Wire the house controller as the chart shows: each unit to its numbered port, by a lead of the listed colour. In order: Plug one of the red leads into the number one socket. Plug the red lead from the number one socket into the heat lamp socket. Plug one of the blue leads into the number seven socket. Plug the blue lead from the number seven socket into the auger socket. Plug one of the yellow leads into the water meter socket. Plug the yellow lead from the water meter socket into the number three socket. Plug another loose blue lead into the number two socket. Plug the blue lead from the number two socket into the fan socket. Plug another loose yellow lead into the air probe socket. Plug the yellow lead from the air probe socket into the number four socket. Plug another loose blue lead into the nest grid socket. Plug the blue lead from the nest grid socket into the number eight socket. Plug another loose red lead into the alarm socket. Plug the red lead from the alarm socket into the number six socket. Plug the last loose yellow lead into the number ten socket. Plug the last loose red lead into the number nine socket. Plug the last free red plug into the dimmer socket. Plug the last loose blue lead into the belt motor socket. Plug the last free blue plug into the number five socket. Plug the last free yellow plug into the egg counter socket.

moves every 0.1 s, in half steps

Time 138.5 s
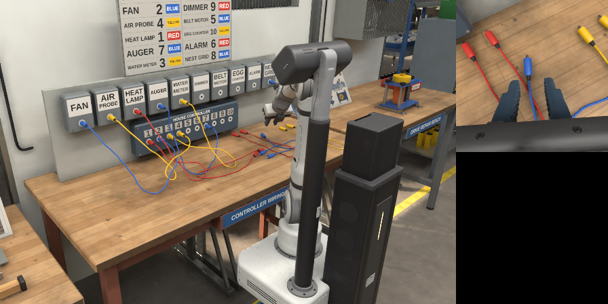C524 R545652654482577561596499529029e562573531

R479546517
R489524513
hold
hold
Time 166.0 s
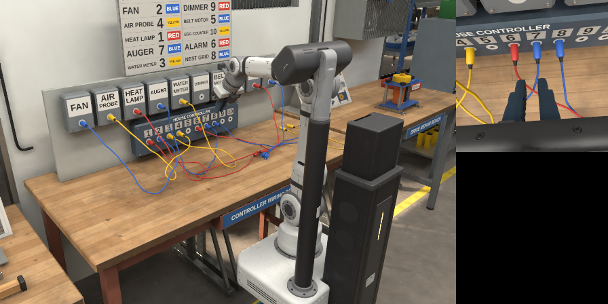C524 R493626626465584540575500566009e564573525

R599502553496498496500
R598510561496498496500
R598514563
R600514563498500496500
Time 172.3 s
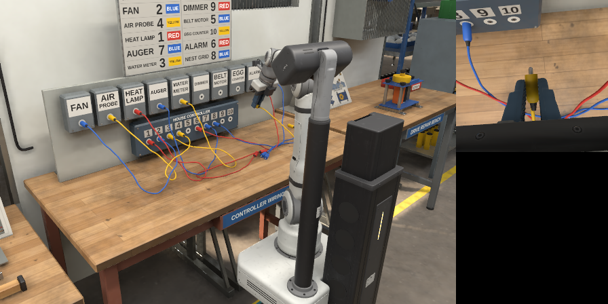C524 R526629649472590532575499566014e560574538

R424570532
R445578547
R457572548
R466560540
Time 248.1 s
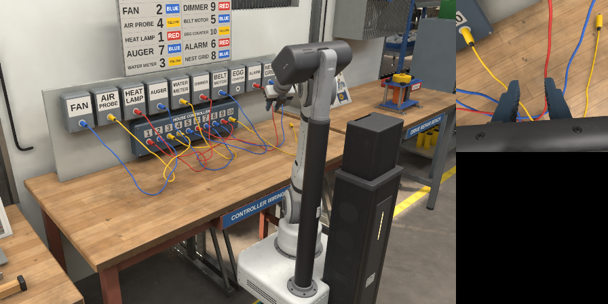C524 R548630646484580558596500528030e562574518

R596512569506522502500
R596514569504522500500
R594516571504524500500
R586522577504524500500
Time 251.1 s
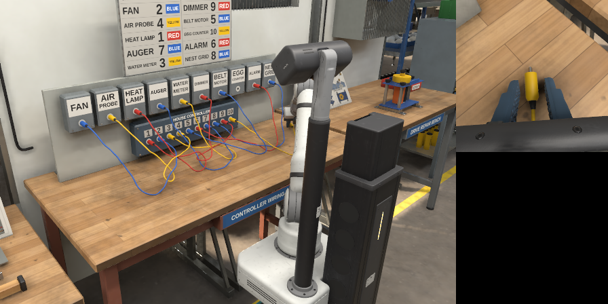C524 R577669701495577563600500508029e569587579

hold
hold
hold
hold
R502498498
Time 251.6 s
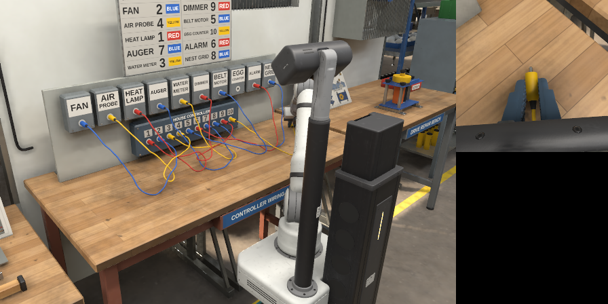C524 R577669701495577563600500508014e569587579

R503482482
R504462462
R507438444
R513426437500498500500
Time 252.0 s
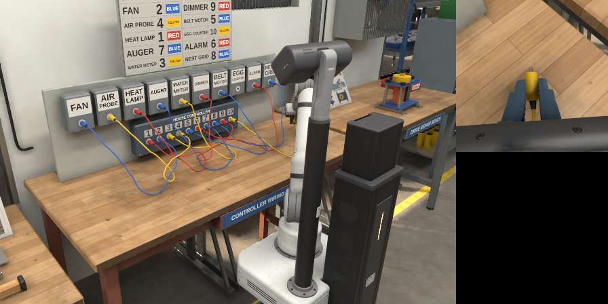C524 R578660693495577564600500508014e568583572

R521416437498486500500
R523410441498474500500
R515406447500466500500
R495404450500464500500
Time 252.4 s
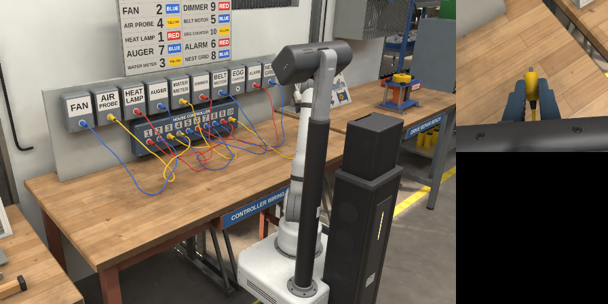C524 R581642682484577562597500525014e569578558

R460416456500466500500
R426434462500470500500
R402450467500474500500
R394456472500478500500
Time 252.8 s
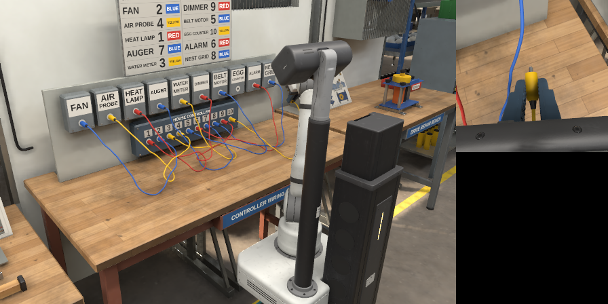C524 R566629674472577557590500544014e566576550

R392462472500480502500
R392462472500480502500
R394462472500480502500
R392462474500480500500
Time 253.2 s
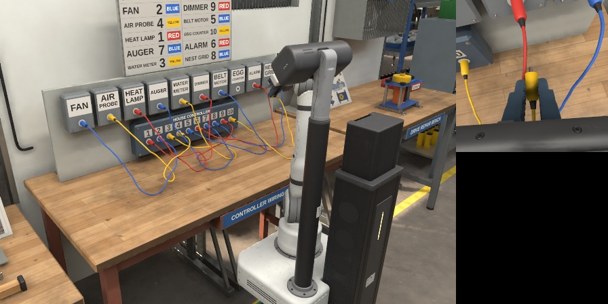C524 R545622669465577553583500555014e563574545

R394464474498478500500
R397466478500478500500
R405478487500482502500
R418490499500490502500
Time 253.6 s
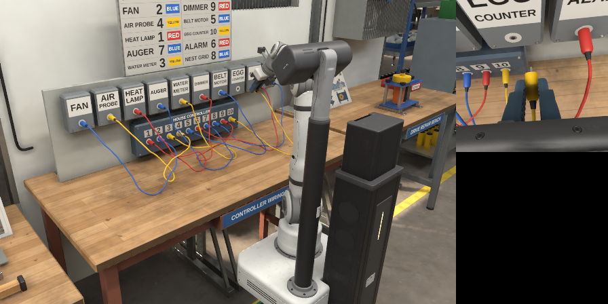C524 R525616665458577548575500566014e560574544

R441506511
R463512518
R483512515
hold
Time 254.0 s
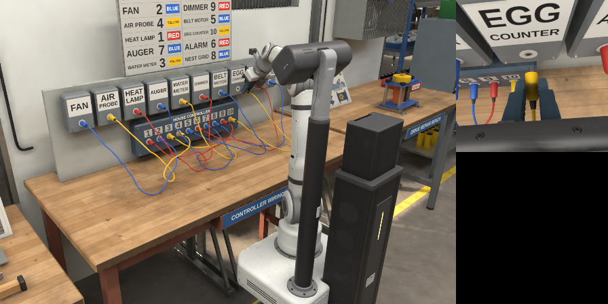C524 R518618668458577548575501566014e559575548

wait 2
R500500500
R498498500
R494496502
R492496506
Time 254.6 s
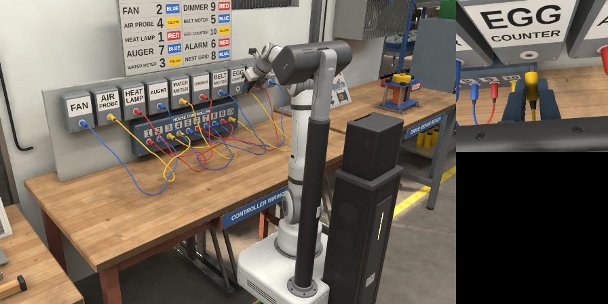C524 R517618668457577548575500566014e558575548

R492496508
R494498508
R494498506
R492500508
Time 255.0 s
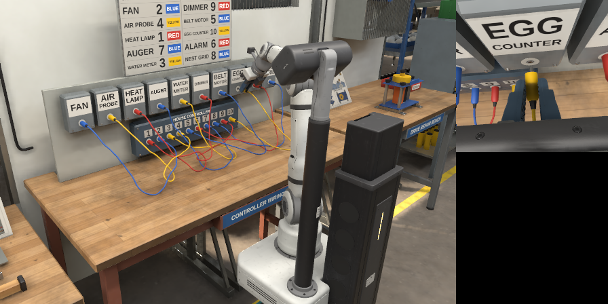C524 R516617669458577548575501566014e558576550

R490498509
R491500511
R492498508
R491500511
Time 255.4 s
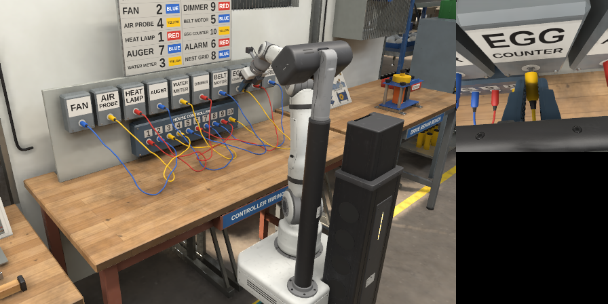C524 R515617671458577547575500566014e557576552

R491500511
R489500513
R489500513
R489500513
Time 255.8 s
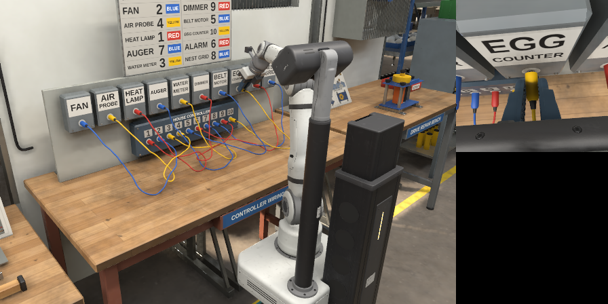C524 R514617672458578547575501566014e557576554

hold
hold
R498500502
R500500498
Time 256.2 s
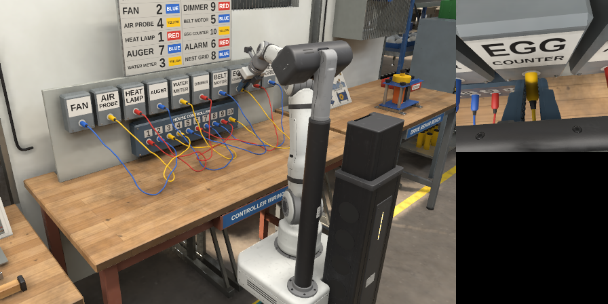C524 R514617672458577547575500566014e557576554

R502500498
hold
hold
R502500498500500500515
hold
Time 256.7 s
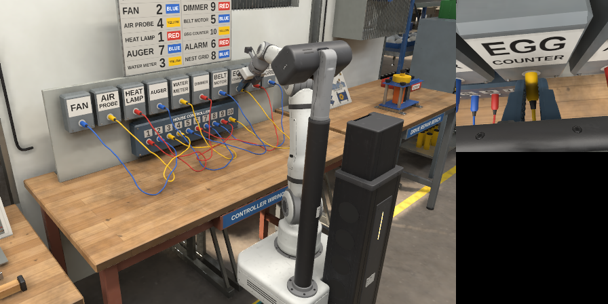C524 R514617672457577548575500566014e557576553

hold
hold
hold
hold
R506488494
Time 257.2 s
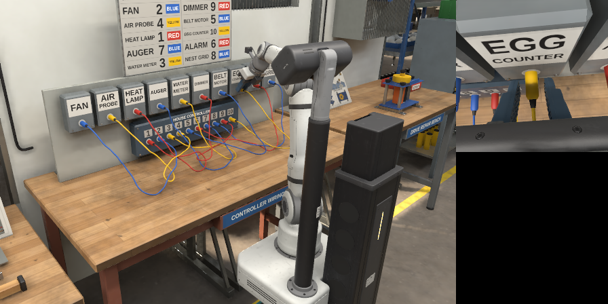C524 R514617672457577548575500566029e557576553

R515470481
R528448466
R538432458498500498500
R542428456498500498530
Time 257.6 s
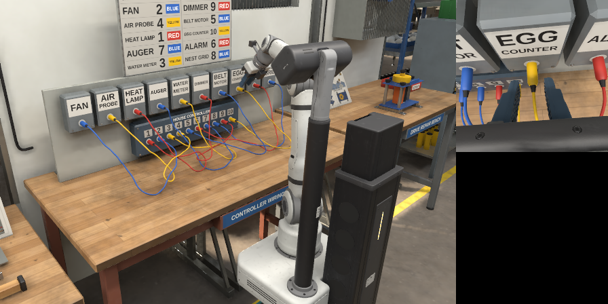C524 R519608666458577548575500566029e559575547

R538430456
R532442462
R526452470
R517470481
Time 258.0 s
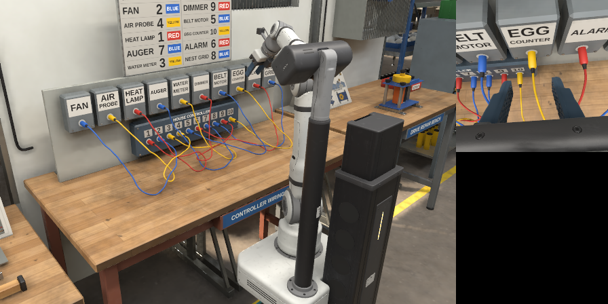C524 R525596659458577547575500566052e560574542

hold
R502496498
hold
hold
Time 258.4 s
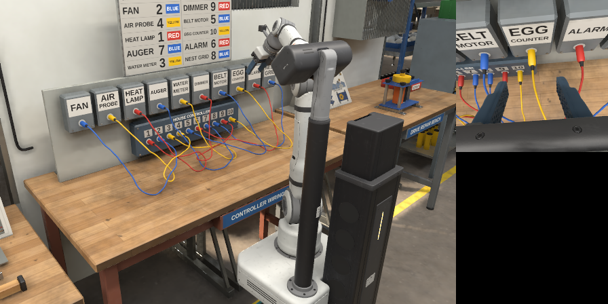C524 R527594658458578547575500566059e560574541

hold
hold
hold
hold
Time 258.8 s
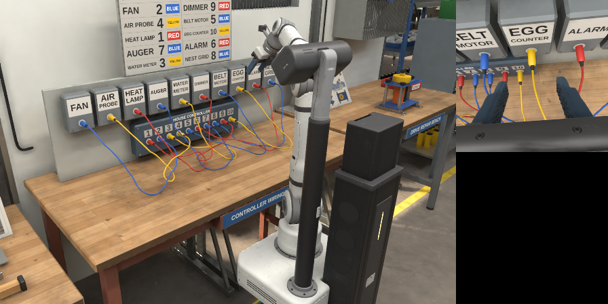C524 R526594658458578547575500566059e560574541

hold
hold
hold
hold
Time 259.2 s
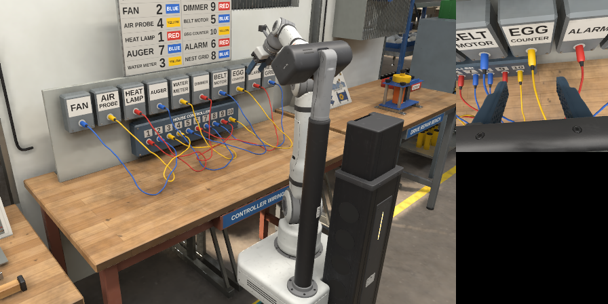C524 R526594658458578547575500566059e560574541

done
